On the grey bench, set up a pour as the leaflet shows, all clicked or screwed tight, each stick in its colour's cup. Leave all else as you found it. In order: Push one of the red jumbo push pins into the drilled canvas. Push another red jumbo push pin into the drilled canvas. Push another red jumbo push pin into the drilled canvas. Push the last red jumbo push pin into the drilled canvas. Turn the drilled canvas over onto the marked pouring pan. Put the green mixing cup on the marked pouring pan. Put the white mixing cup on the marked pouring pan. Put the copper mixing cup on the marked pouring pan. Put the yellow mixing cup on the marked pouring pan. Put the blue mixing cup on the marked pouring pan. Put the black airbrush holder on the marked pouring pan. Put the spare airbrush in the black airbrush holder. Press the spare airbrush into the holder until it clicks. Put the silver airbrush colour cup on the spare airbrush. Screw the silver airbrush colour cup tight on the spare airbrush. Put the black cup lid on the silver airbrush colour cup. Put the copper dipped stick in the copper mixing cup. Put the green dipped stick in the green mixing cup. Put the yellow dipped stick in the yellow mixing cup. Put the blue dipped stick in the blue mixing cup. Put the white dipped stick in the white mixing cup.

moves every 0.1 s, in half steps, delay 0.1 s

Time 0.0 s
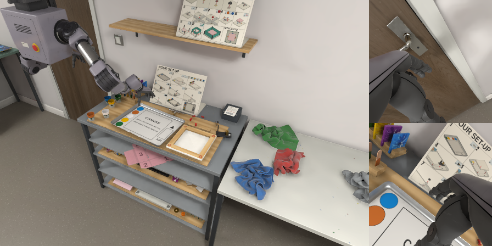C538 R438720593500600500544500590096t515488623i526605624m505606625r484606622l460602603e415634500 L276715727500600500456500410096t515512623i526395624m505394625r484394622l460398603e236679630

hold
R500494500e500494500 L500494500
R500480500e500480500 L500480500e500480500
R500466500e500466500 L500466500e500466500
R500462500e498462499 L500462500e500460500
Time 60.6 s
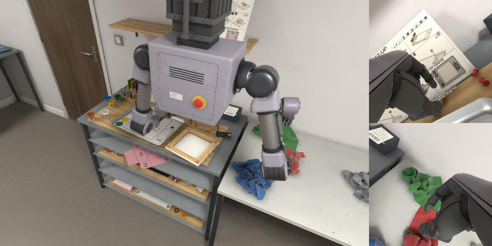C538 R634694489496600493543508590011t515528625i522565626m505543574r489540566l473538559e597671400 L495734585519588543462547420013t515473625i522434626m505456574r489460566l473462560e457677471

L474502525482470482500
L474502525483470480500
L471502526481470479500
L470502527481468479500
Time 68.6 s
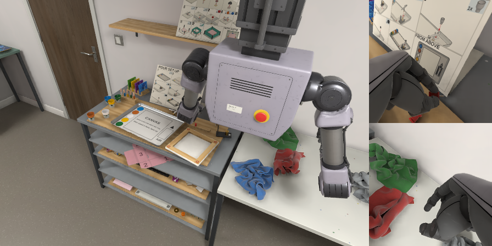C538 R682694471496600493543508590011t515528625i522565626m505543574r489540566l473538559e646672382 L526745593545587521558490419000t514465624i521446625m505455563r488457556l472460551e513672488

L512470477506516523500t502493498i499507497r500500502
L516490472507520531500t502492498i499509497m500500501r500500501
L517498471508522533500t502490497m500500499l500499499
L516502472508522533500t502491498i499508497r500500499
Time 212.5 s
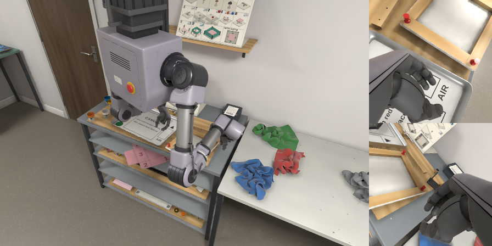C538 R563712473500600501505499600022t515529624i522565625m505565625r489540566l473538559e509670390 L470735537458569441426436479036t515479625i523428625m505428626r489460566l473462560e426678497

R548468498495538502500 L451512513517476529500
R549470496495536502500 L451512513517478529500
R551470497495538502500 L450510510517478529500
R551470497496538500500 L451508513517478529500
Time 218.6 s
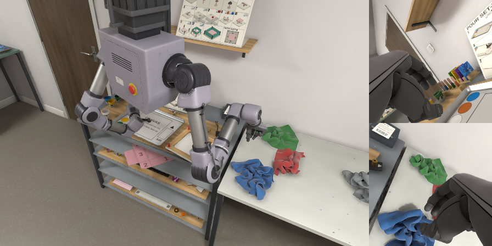C538 R595694466493600494569509571022t515529624i522565625m505565625r489540566l473538559e533672392 L429723563478567571519574436036t515479625i523428625m505428626r489460566l473462560e398662468

L503500499 B496452499
B495444499
B495439499
B495434499
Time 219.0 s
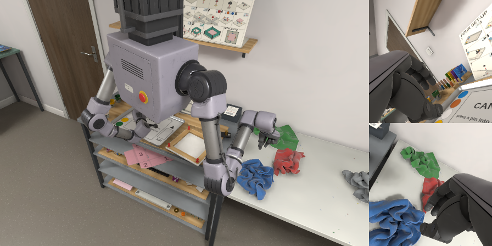C538 R608694450493600494570509571022t515529624i522565625m505565625r489540566l473538559e548672375 L443723548478567571519574436036t515479625i523428625m505428626r489460566l473462560e412662452

B495431499
B494427499
B494427499
B494428499
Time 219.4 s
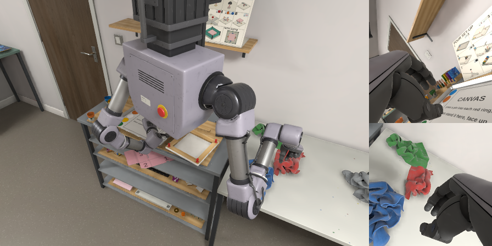C538 R625694431494600494570509571022t515529624i522565625m505565625r489540566l473538559e562672359 L460723529478567571519574436036t515479625i523428625m505428626r489460566l473462560e427662436

B494427498
B494430498
B494433499
B495439499
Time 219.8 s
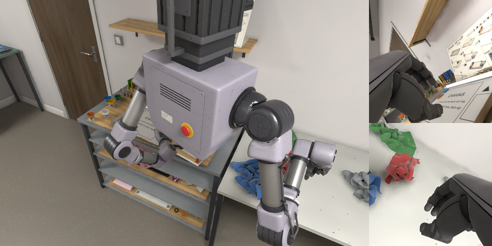C538 R644694408493600494570509571022t515529624i522565625m505565625r489540566l473538559e581672336 L480723507479567571519574436036t515479625i523428625m505428626r489460566l473462560e446662414

B495446499
B496452499
B497461499
B498469499
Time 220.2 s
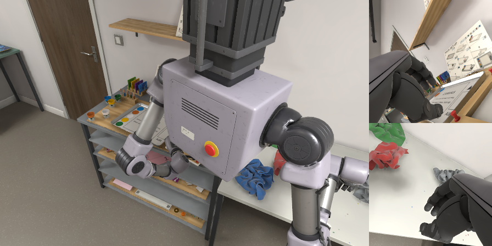C538 R660694390493600494570509571022t515529624i522565625m505565625r489540566l473538559e596672318 L495723489479567571519574436036t515479625i523428625m505428626r489460566l473462560e461662396

B498478500
B499487500
hold
hold
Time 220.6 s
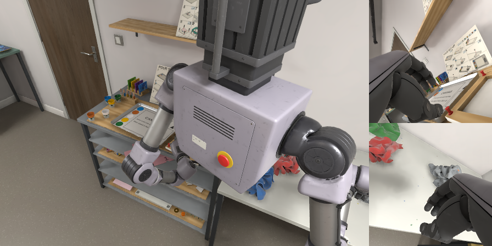C538 R666694382493600494570509570022t515529624i522565625m505565625r489540566l473538559e603671310 L502723481479567571518574436036t515479625i523428625m505428626r489460566l473462560e468662388

hold
hold
hold
hold
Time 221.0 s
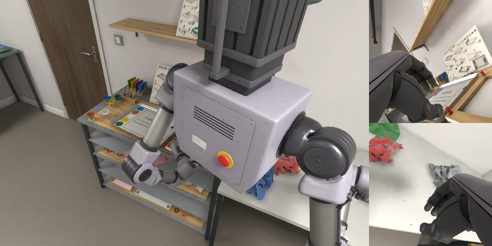C538 R666694382493600494570509570022t515529624i522565625m505565625r489540566l473538559e602672311 L502723482479567571518574436036t515479625i523428625m505428626r489460566l473462560e468662389

L499522497
L499546497
L501562498
L500562500
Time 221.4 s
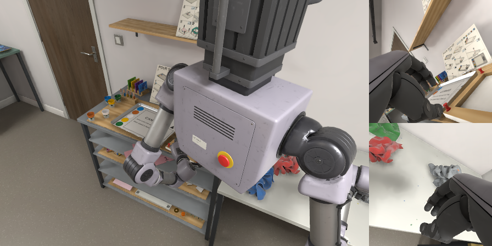C538 R666694382493600494570509570022t515529624i522565625m505565625r489540566l473538559e602672311 L502728481479567571518575436036t515479625i523428625m505428626r489460566l473462560e470664390

L500558500
L500550500
L501530498
hold
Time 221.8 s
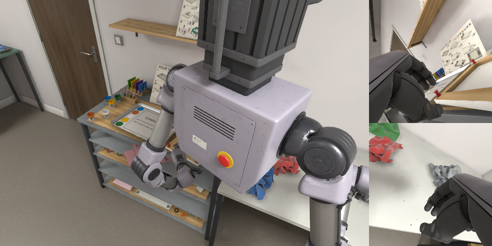C538 R666694382493600494570509570022t515529624i522565625m505565625r489540566l473538559e602672310 L502740481479566572518575436036t515479625i523428625m505428626r489460566l473462560e476669396

L500502500498500499500
hold
L501504503
L503522511
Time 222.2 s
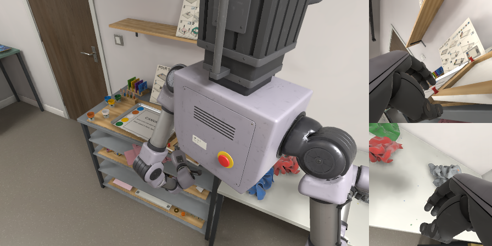C538 R666694382493600494570509570022t515529624i522565625m505565625r489540566l473538559e603672310 L502741481479567571519574436036t515479625i523428625m505428626r489460566l473462560e476669396

L511540522
L521538533
L525524538
L525510535498500499500
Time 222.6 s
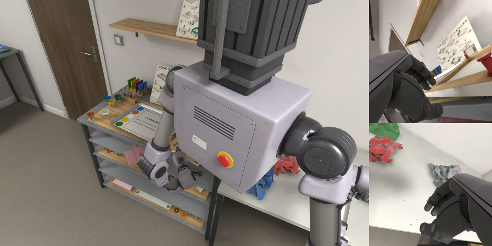C538 R666694382493600494570509570022t515529624i522565625m505565625r489540566l473538559e602672310 L504747485479567571519574436036t515479625i523428625m505428626r489460566l473462560e481672401

L521502529
L511500517
hold
hold
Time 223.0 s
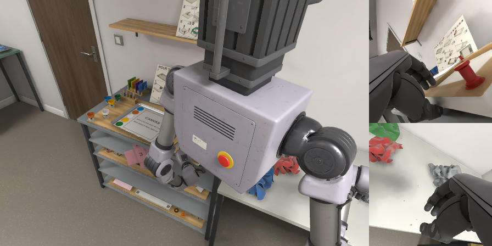C538 R666694382493600494570509570022t515529624i522565625m505565625r489540566l473538559e602672310 L508748491479567571519574435036t514479625i523428625m505428626r489460566l473462560e484674406

Lt501500500
hold
Lt501500499
hold
Lt500499499
L497500501
hold
Lt500500501
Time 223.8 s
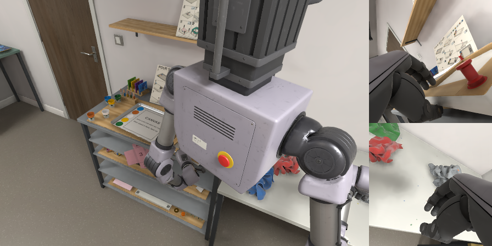C538 R666694382493600494570509570022t515529624i522565625m505565625r489540566l473538559e603672310 L508748491479567571519574435036t515479624i523428625m505428626r489460566l473462560e484674406

hold
Lt500498501i500503500m500504500
Lt500495500i500505500m500506500
Lt500494500
Lt500499500i500505500m500506500
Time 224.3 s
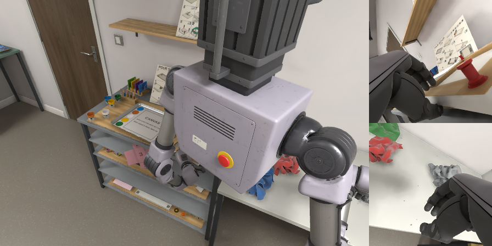C538 R666694382493600494570509570022t515529624i522565625m505565625r489540566l473538559e603672310 L508748491479567571519574435030t515477625i522431625m505432626r489460566l473462560e484674406

Li500505500m500506500
Li500505500m500501499
Li500505500
Lt500497499i500501500m500502499
Lt500492498i500502499m500505499r500500499l500500499
Lt501488498i500504499m500506499r500500497l500500498
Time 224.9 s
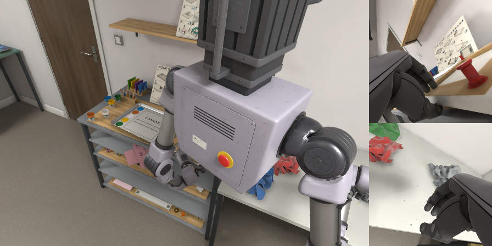C538 R666694382493600494570509570022t515529624i522565625m505565625r489540566l473538559e603672310 L508748491479567571519574435027t515477625i522436626m505435625r489460566l473462560e484674406

Lt501486497i500506498m500507498l500500497
Lr500500497
Lt501489498m500508497r500500497l500500498
Ll500500498
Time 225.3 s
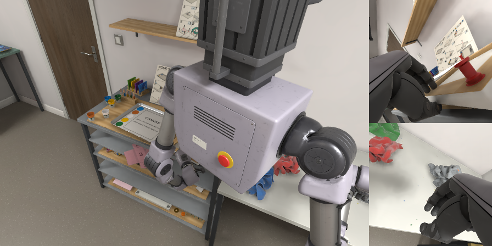C538 R666694382493600494570509570022t515529624i522565625m505565625r489540566l473538559e603672310 L508748491479567571519574436022t515474624i522438625m505435626r489460563l473462557e484674406

Lm500508497r500500497l500500498
hold
Lr500499497l500499498
L502492501496500503500
L502476501492500507500
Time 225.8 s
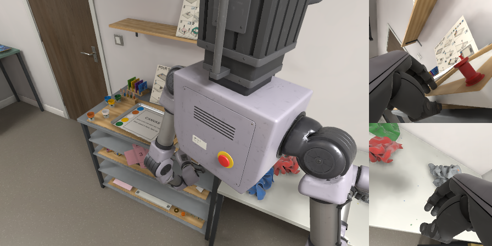C538 R666694382493600494570509570022t515529624i522565625m505565625r489540566l473538559e603672310 L508748491479567571518574435020t515473624i522438625m505438625r488459558l473462554e484674406

L503456499488502514500t501490498i500505499r500499498l500499498
L503440499483502520500
L504428502480502526500
L508420506476504528500t500490498i500505499m500506499r500498499l500499499
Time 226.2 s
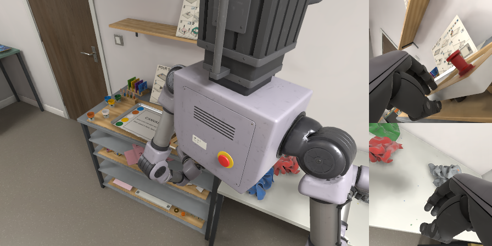C538 R666694382493600494570509570022t515529624i522565625m505565625r489540566l473538559e603672310 L508739491472571565510569429018t515472624i522439625m505439624r488458556l472461552e479671401

L511416513475504530500
L517418520475504530500
L522420527477506531500
L527424534475506530500
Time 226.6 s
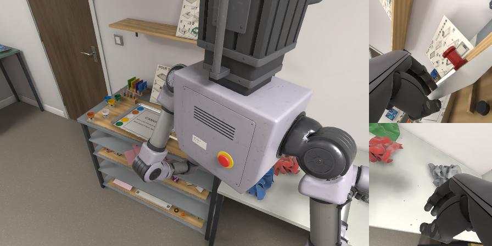C538 R666694382493600494570509570022t515529624i522565625m505565625r489540566l473538559e603672310 L510722494459574553495556418015t515471624i522440625m505440625r488457556l472460551e475668395

L531428541475508530500t500490497i500507498m500507497
L535434545475508530500
L538440549475508530500
L541444555474508529500
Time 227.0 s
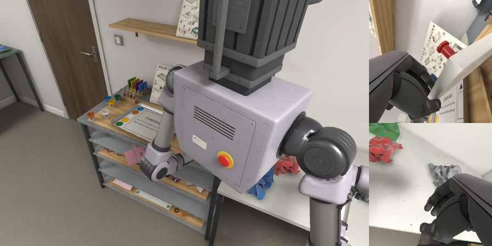C538 R666694382493600494570509570022t515529624i522565625m505565625r489540566l473538559e603672310 L516708502446572543480539410013t515470624i521441625m505443624r488457556l472460551e481671399

L544450559472510528500m500503499
L547452562472510528500
L548458563472510528500
L551464567471510526500
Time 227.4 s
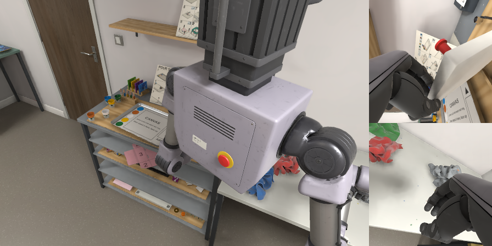C538 R666694382493600494570509570022t515529624i522565625m505565625r489540566l473538559e602672310 L525698514435568533469516406012t515470624i521442625m505443624r488457556l472460551e494677412

L549470566472510524500
L545476561476510521500
L540480552479508519500
L533484544481506515500
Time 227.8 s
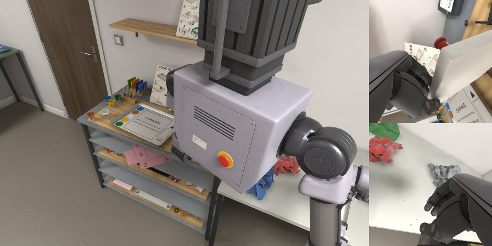C538 R666694382493600494570509570022t515529624i522565625m505565625r489540566l473538559e602672310 L534692526427563526462493408012t515469623i521442625m505443624r488457556l472460551e510678430

L524488533488506510500t500492498m500505498
L510494516495504504500
hold
hold
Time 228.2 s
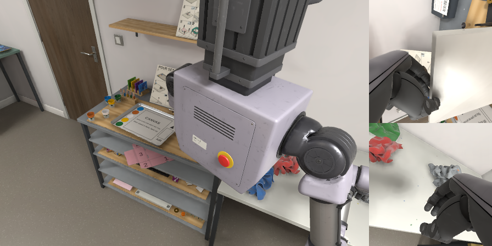C538 R666694382493600494570509570022t515529624i522565625m505565625r489540566l473538559e602672310 L538690532423560524460484410009t515468623i521443625m505443624r488457556l472460551e517676439

hold
L501506498t500496499i500503499m500502499
L503512499t499500500i500499500m500499500
L503514499t500501500
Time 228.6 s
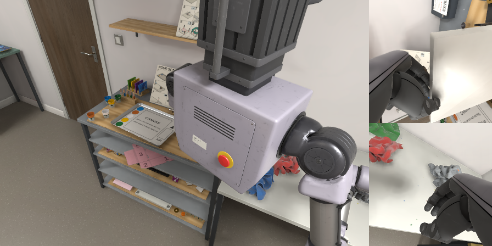C538 R666694382493600494570509570022t515529624i522565625m505565625r489540566l473538559e603672310 L538691532423560524460484410010t515468623i521442625m505443624r488457556l472460551e517676438

L502512501i500499500m500499500
L500514500500498500500t500501500i500499500m500499500
L499516497t500501500i500499500m500498500
L501510498t500502500i500498500m500498500
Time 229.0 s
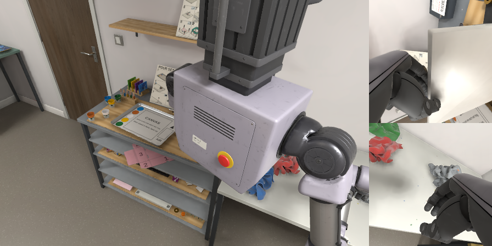C538 R666694382493600494570509570022t515529624i522565625m505565625r489540566l473538559e603672310 L538694532423560523460484410013t515470624i522441625m505442624r488457556l472460551e517676438

hold
Lt500501500m500499500
L500500500i500497500m500496500r500502504l500501503
Lm500495501r500503506l500501504
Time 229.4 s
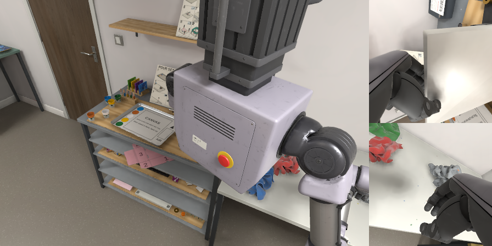C538 R666694382493600494570509570022t515529624i522565625m505565625r489540566l473538559e603672310 L538695532423560523460484410017t515471624i522439625m505440624r488457556l472460552e517676438

Lt500498501i500501501m500502501r500503510l501502508
Lt500496501m500503501
Li500504500m500505500
Lt500495500i499506500m500505500
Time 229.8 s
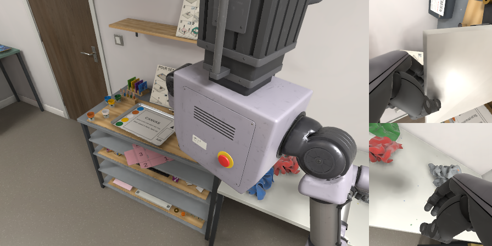C538 R666694382493600494570509570022t515529624i522565625m505565625r489540566l473538559e603672310 L538695532423560523460484410014t515469625i522439626m505440626r489460566l473462559e517676438

Lt500499500i499506500m500505500
Lt500496499i500502499m500501499
Lt501487496i500504498m500503497r500500498l500500498
Lt502479493i500506497m500506496r500500497
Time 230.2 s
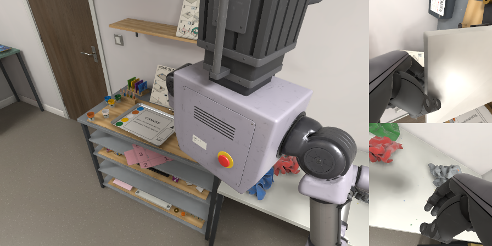C538 R666694382493600494570509570022t515529624i522565625m505565625r489540566l473538559e603672310 L538695532423560523460484410011t515468625i521441625m505442625r489460566l473462559e517676438

Lt502479492i499509496m500508496l500500497
Li499510496m500510496r500500497
Lt502482494i499511496r500500497l500500498
Ll500500498
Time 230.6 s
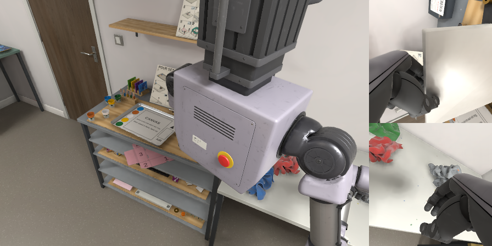C538 R666694382493600494570509570022t515529624i522565625m505565625r489540566l473538559e603672310 L538695532423560523460484410008t515465624i521441625m505443625r489460562l473462556e517676438

Lr500500497l500500498
L500492500
L500476500r500499497l500499498
L499458502
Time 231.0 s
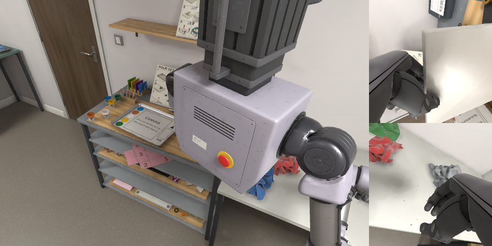C538 R666694382493600494570509570022t515529624i522565625m505565625r489540566l473538559e603672310 L538693531423560523460484410008t515465624i521442625m505443625r489460559l473462554e517676438

L499446502499500502500
L502440501r500499498l500499498
L502440501
L500454500
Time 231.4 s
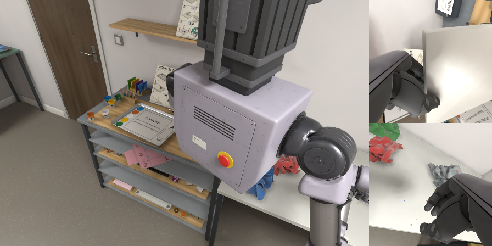C538 R666694382493600494570509570022t515529624i522565625m505565625r489540566l473538559e603672310 L538681532423560523460484410008t515465624i521442625m505443625r488458556l472461552e519675441

L499476502
L500492500
hold
hold
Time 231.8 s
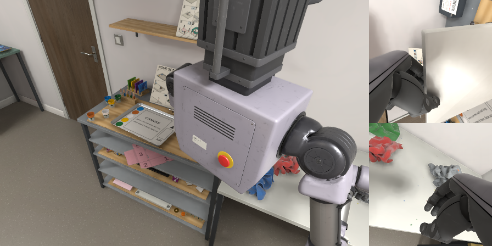C538 R666694382493600494570509570022t515529624i522565625m505565625r489540566l473538559e603672310 L538678532423559523460484410008t515465624i521442625m505443625r488458556l472461551e520675442

B500504503
B499515514
B498531529
B497546543
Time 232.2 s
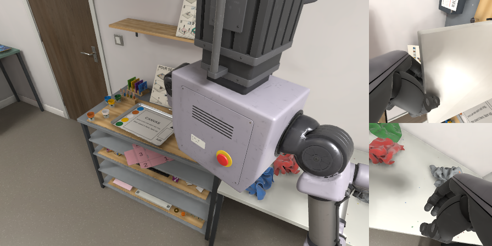C538 R662694390494600493568509573022t515529624i522565625m505565625r489540566l473538559e601671316 L529679535422560520464484408008t515465624i521442625m505443625r488458556l472461551e513675445

B496554550
B496553550
B497544541
B498530529
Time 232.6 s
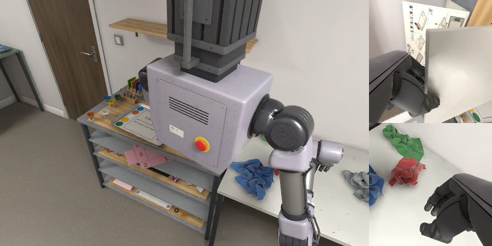C538 R644694417494600493558509581022t515529624i522565625m505565625r489540566l473538559e594672334 L494678545420559511475484405008t515465624i521441625m505443625r488458556l472461551e493675452

B499514514
B501511512
B504523523
B506541540
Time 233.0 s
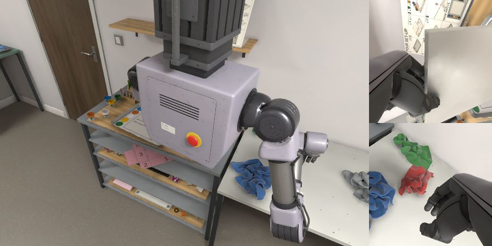C538 R637694427495600492554509584022t515529624i522565625m505565625r489540566l473538559e589672343 L480679546420560506480483403008t515465624i521442625m505443625r488458556l472461551e482675455

B506552551
B506555553
B506549548
B505535535
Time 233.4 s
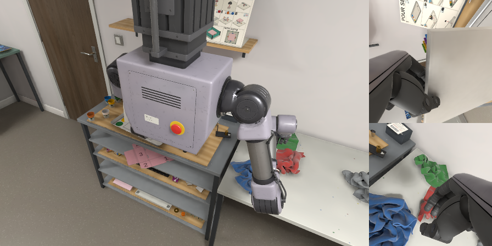C538 R614694457496600492542509590022t515529624i522565625m505565625r489540566l473538559e580672365 L442678554420559495494484402008t515465624i521442625m505443625r488458556l472461551e460675462

B503518518
hold
hold
hold
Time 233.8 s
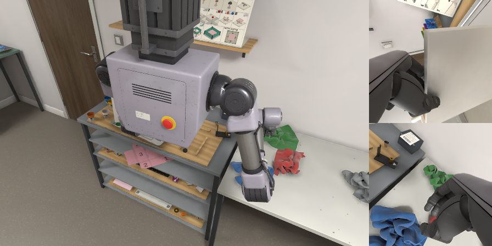C538 R606694466496600491538509592022t515529624i522565625m505565625r489540566l473538559e575672376 L430679554420560492498484401008t515465624i521442625m505443625r488458556l472461551e448675465

hold
hold
L498500504500510500500
L494500508500522500500
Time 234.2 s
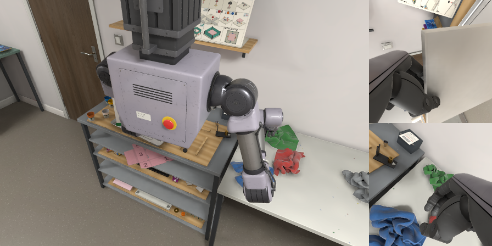C538 R606694466496600492538509592022t515529624i522565625m505565625r489540566l473538559e575672375 L430679554420559492498484401008t515465624i521442625m505443625r488458556l472461551e448675465

L490502511501532498500
L491504513501536498500
L490504515501540498500t500482493m500508496r500499500l500499499
L492504516501542498500
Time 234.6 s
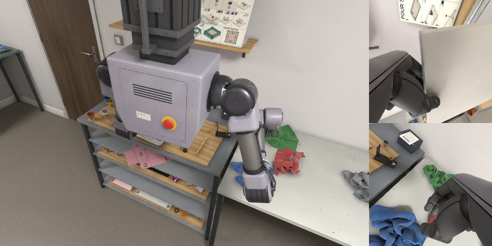C538 R606694466496600492538509592022t515529624i522565625m505565625r489540566l473538559e575672375 L428680558421560513472484405008t515465624i521442625m505443625r488458556l472460551e439676460

L492504516501542498500
L490504515501540498500
L490504515501540498500
L488504514502540496500
